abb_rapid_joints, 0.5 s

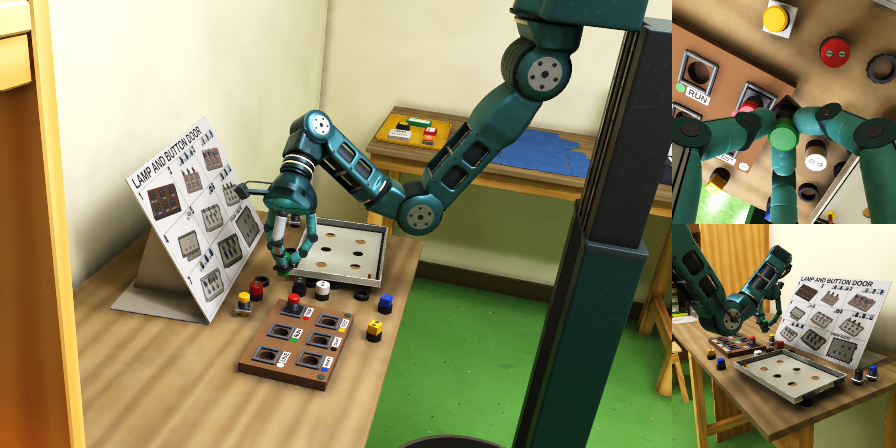R joints -17 25 105 47 -103 133, 469 219 112, 1 16 -99, -6 -99 -16, 16, tips 0 -16 151, 14 8 151, -14 8 151. Torso joints 696. Base. Camera 157 1288 696, 18 -89 -42, -97 -24 9
MoveAbsJ [-16.5,25.3,105.1,46.8,-103.4,132.6], vmax, fine, tool0;
g_MoveTo 15.9;
Set_thumb [0.0,-15.6,151.1];
Set_index [14.3,8.3,151.4];
Set_middle [-14.4,8.3,151.3];
Set_torso [695.8];
Set_base [0.0,0.0,0.0];

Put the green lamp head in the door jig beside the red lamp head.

MoveAbsJ [-29.3,27.5,93.8,46.8,-97.9,124.1], vmax, fine, tool0;
g_MoveTo 1.3;
Set_thumb [0.0,-3.7,145.5];
Set_index [-2.6,-1.1,141.9];
Set_middle [2.4,-1.0,141.8];
